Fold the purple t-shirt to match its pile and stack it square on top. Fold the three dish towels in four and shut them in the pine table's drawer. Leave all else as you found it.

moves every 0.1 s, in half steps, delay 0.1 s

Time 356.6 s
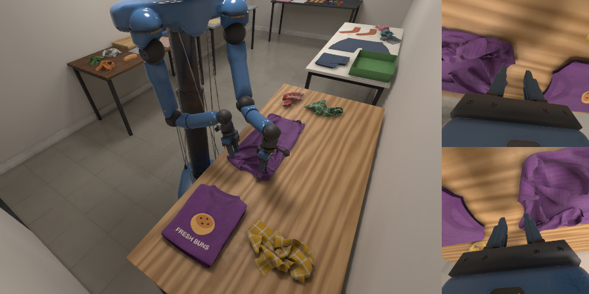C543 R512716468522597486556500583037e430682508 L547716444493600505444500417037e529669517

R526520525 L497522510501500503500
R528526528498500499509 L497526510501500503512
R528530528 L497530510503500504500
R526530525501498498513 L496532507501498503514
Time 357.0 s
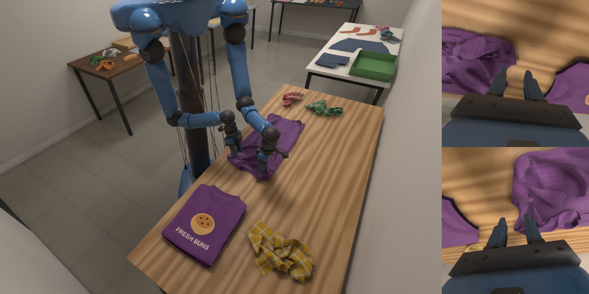C543 R517721472522596485556500583037e431681508 L546721445492599506444501417040e529670518

R519532519 L496534507501498503500
R515534515498500499500 L496536507501500503503
R511534508498500499500 L499536506501500503500
R507536504 L499538506502500501500
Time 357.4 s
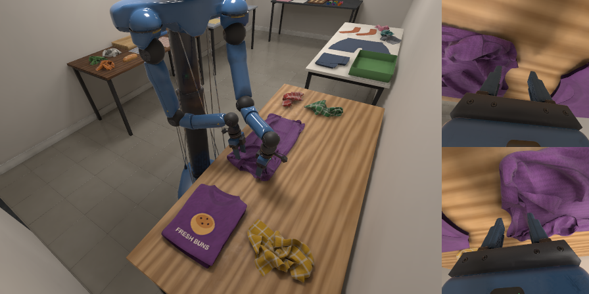C543 R522728477522596485556500583050e433681509 L545728447489599507444500417057e529670519

R506538501 L497540505
R504540500500500500503 L496542503
R503540499 L498542504
R503540499 L498542504
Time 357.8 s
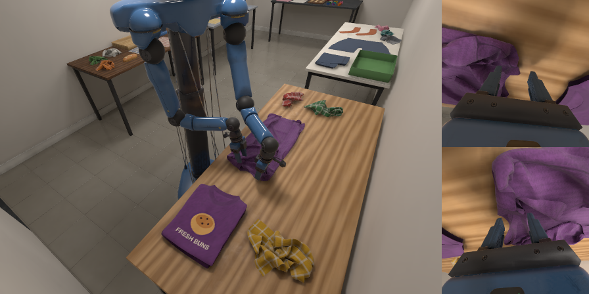C543 R524737477522596485556500583050e434681508 L545738448489599508444501417057e529670519

R502532501 L499534502
R500522500 L500524500
R500512500501498498497 L500512500
hold
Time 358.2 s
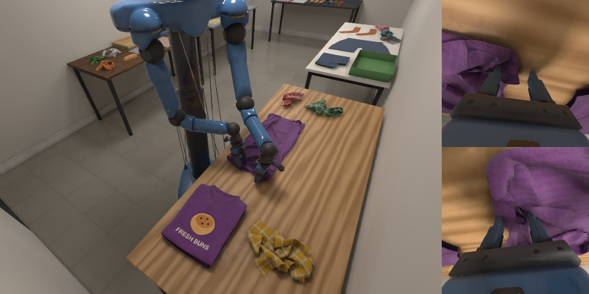C543 R524744477523596485556500583053e434681508 L545746448489599508444501417057e529670518

R499500502500500500500
R500498500500502500490
hold
R500498500500500500510
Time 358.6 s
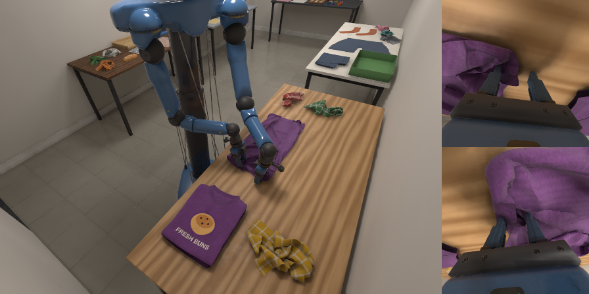C543 R524745477523596485556499583042e434681508 L545746448489599508444501417057e529670518

hold
hold
hold
hold
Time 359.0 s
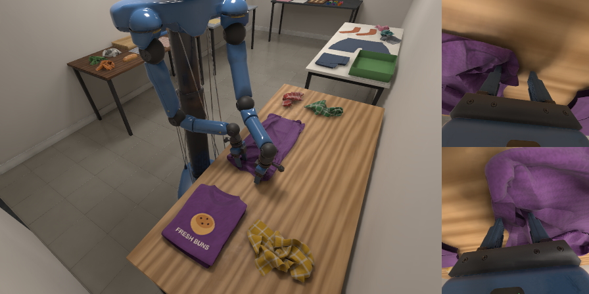C543 R524745477523596485556499583052e434681508 L545746448489599508444501417057e529670518

hold
R502500501
hold
hold
R499500502
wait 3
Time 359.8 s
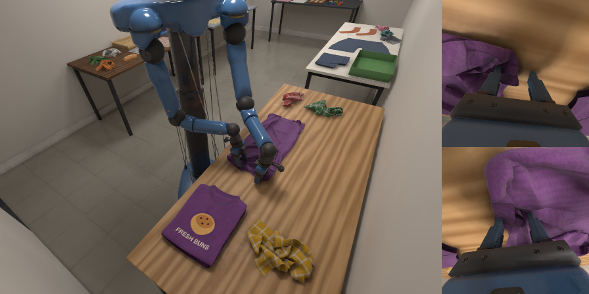C543 R524745477523596485556499583052e434681508 L545746448489599508444501417057e529670518

R500500500500500500490 L500500500500500500492
R500500500500500500490
R500498500500500500490
hold
R500500500
hold
R500500500498500499493 L500498500500500500492
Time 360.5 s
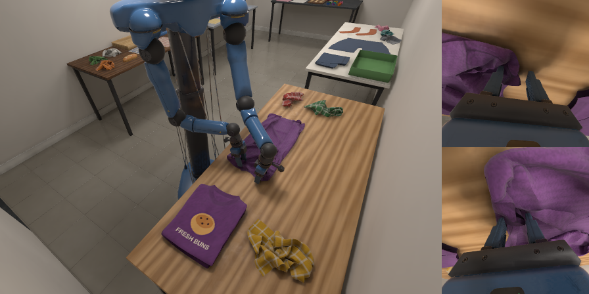C543 R524745477523596485556499583042e434681508 L545746448489599508444501417049e529670518

hold
hold
hold
R500498500502500501493 L500500500500500500490
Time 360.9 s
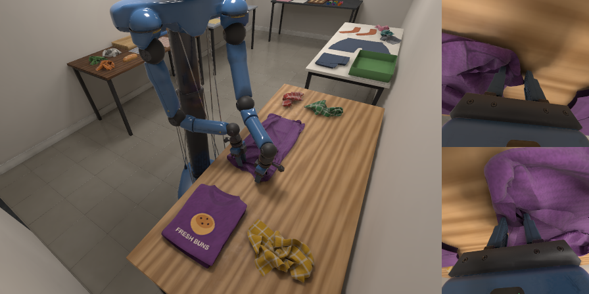C543 R524745477523596484556500583035e434681508 L545746448489599508444501417041e529670518

L500500500500500500490
R500500500
hold
R500500500498500499492 L499500502500500500490
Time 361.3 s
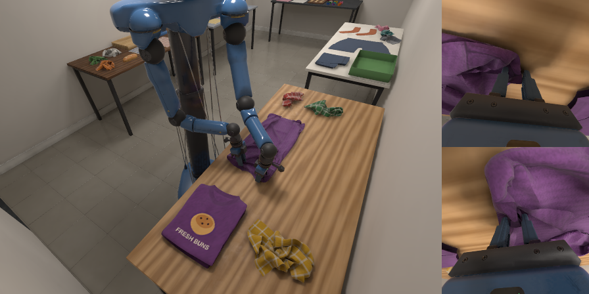C543 R524745477523596485556499583028e434681508 L545746448489599508444501417031e529670518

L499500502500500500490
L500500500500500500490
hold
hold
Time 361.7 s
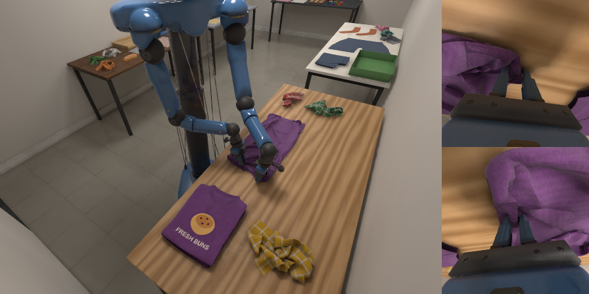C543 R524745477523596484556500583020e434681508 L545746448489599508444501417028e529670518

hold
R499500502500500500503 L500498500500500500503
hold
R500498500500500500492 L500500500500500500494
hold
R500500500500500500490
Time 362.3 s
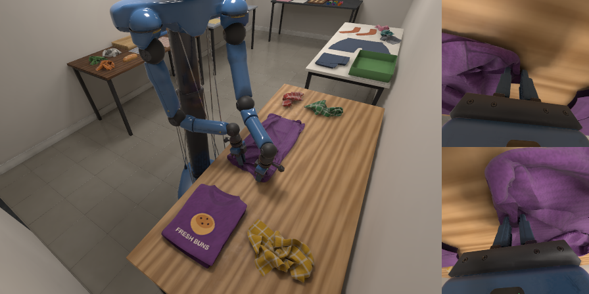C543 R524745477523596484556500583023e434681508 L545746448489599508444501417024e529670518

R500500500500500500490
hold
hold
R500500500500500500494 L499498502500500500493
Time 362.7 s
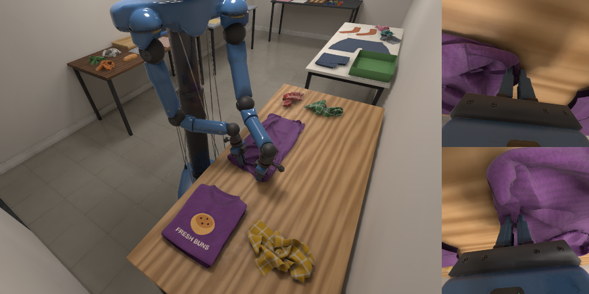C543 R524745477523596484556500583013e434681508 L545746448489599508444501417015e529670518

hold
L500500500500500500503
hold
hold
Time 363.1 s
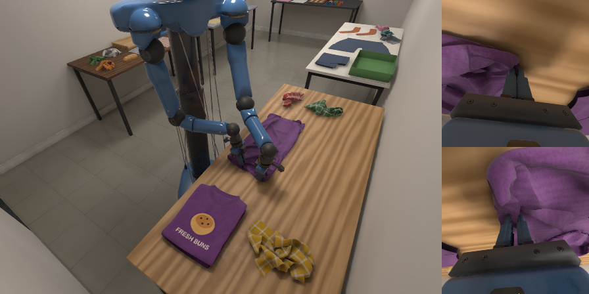C543 R524745477523596484556500583010e434681508 L545746448489599508444501417006e529670518

R500500500500500500503
R500500500500500500495 L500500500500500500495
hold
hold
hold
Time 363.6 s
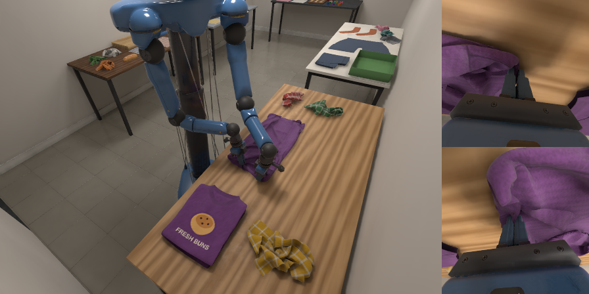C543 R524745477523596485556500583006e434681508 L545746448489599508444501417008e529670518

hold
hold
hold
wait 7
R496490498503498499500 L498494499
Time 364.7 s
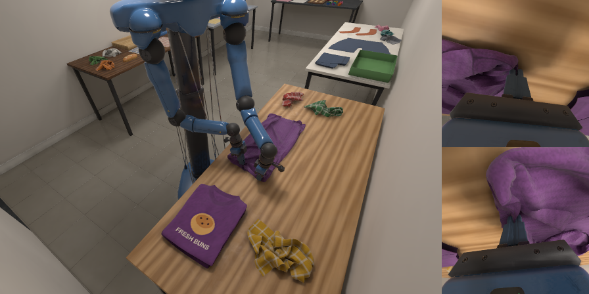C543 R524745477523596484556500583004e434681508 L545746448489599508444501417003e529670518

R494478495505498498500 L499488497499500497500
R490472488508500497500 L498484495500500496500
R486470484510498494500 L497482494503500495500
R482476482510498494500 L497482489503500495500
